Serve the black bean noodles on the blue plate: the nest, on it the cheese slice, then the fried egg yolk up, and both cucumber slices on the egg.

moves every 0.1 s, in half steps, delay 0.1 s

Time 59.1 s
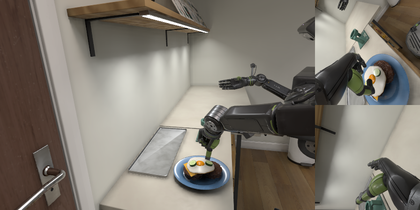C517 R609565571419484443441529576096t515488623i521606624m504606625r487607622l472604602e718601541 L540602417475596508469499405024t517480606i516426608m506457574r490460566l479460559e585536332

L502458425
L501470429
L501476436
L500482450
L501486462
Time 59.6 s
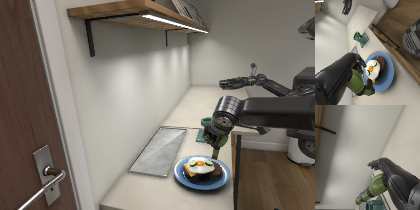C517 R609565571419484443441529576096t515488623i521606624m504606625r487607622l472604602e718601541 L541592398475596508469500405024t517480606i516426608m506457574r490460566l479460559e601534327

L499492480
hold
hold
hold
hold
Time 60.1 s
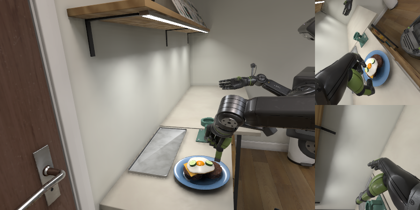C517 R609565571419484443441529576096t515488623i521606624m504606625r487607622l472604602e718601541 L541591394475597508469500405024t517480606i516426608m506457574r490460566l479460559e603534327

hold
hold
hold
hold
hold
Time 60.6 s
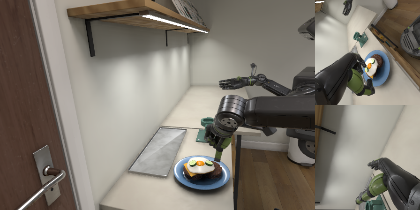C517 R609565571419484443441529576096t515488623i521606624m504606625r487607622l472604602e718601541 L541591394475597508469500405024t517480606i516426608m506457574r490460566l479460559e602534327

hold
hold
hold
hold
hold
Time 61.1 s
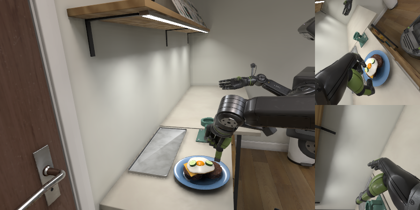C517 R609565571419484443441529576096t515488623i521606624m504606625r487607622l472604602e718601541 L541591394475597508469500405024t517480606i516426608m506457574r490460566l479460559e602534327

done
